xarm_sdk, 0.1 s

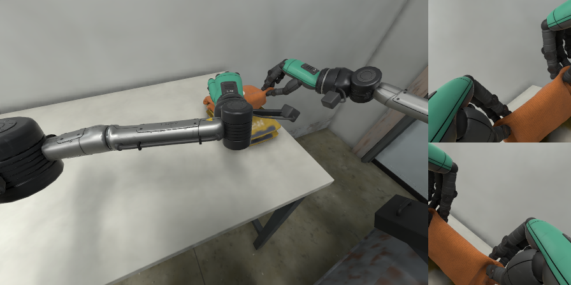R 641 -201 134, 43 46 -78, 60 50 63, 2, tips 19 35 124, 23 52 126, 4 51 126, -12 47 122, -28 49 109. L 595 -81 134, 62 -5 -78, -78 -3 -62, 2, tips 14 -34 124, 26 -50 126, 5 -52 127, -13 -47 122, -28 -49 109. Base. Head -4 36. Camera 176 -6 423, 67 -6 -74, -7 -100 1
right.set_servo_cartesian([641.3, -200.9, 134.2, 141.2, -3.6, 132.4])
right.set_gripper_position(17)
right.move_thumb(18.7, 34.9, 124.4)
right.move_index(23.1, 52.3, 126.2)
right.move_middle(3.9, 51.5, 126.0)
right.move_ring(-12.4, 47.2, 121.6)
right.move_little(-27.9, 48.7, 108.9)
left.set_servo_cartesian([594.7, -81.3, 134.2, -141.6, -3.3, -90.2])
left.set_gripper_position(20)
left.move_thumb(14.0, -33.7, 124.2)
left.move_index(25.6, -50.4, 125.8)
left.move_middle(4.8, -51.6, 127.0)
left.move_ring(-12.8, -47.4, 122.0)
left.move_little(-27.6, -49.2, 108.8)
base.move(0.0, 0.0, 0.0)
head.move(-3.9, 36.1)

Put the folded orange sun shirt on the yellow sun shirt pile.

right.set_servo_cartesian([630.2, -204.7, 124.5, 140.9, -3.4, 132.2])
right.set_gripper_position(0)
right.move_thumb(17.7, 55.8, 116.1)
right.move_index(20.0, 37.8, 120.1)
right.move_middle(4.4, 45.0, 122.5)
right.move_ring(-12.4, 47.9, 121.6)
right.move_little(-27.8, 49.3, 108.9)
left.set_servo_cartesian([583.6, -85.1, 123.6, -141.4, -2.9, -89.9])
left.set_gripper_position(2)
left.move_thumb(17.3, -54.8, 116.4)
left.move_index(19.8, -36.4, 119.7)
left.move_middle(4.3, -42.2, 121.9)
left.move_ring(-12.7, -47.6, 121.7)
left.move_little(-27.8, -49.5, 108.7)
base.move(0.1, -0.2, 0.0)
